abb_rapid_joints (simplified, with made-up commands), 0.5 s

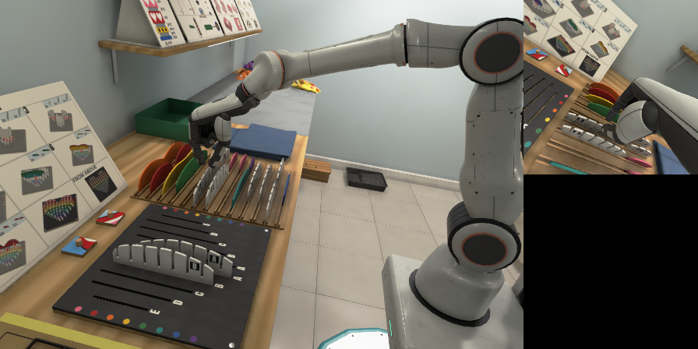R joints 12 12 99 5 36 -30, 703 -89 922, 5 0 -100, 100 -2 5, 0, tips 21 51 177, 23 81 178, 9 62 105, -14 57 94, -30 56 84. Torso joints 354. Base. Camera 407 641 1302, 17 -87 -46, -96 -25 12
MoveAbsJ [12.3,11.6,98.6,4.7,36.4,-30.0], v10, fine, tool0;
g_MoveTo 0.0;
Set_thumb [21.0,51.4,176.8];
Set_index [22.8,81.2,178.1];
Set_middle [9.1,62.1,105.0];
Set_ring [-14.0,57.4,93.5];
Set_little [-30.1,55.9,84.2];
Set_torso [354.1];
Set_base [0.0,0.0,0.0];

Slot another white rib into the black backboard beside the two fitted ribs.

MoveAbsJ [12.0,13.4,99.0,4.2,35.2,-29.3], v50, fine, tool0;
Set_thumb [21.2,52.0,176.8];
Set_index [22.0,81.6,177.5];
Set_middle [8.8,62.2,104.2];
Set_ring [-14.6,57.8,93.7];
Set_little [-29.7,55.9,84.2];
Set_base [0.0,0.1,0.0];
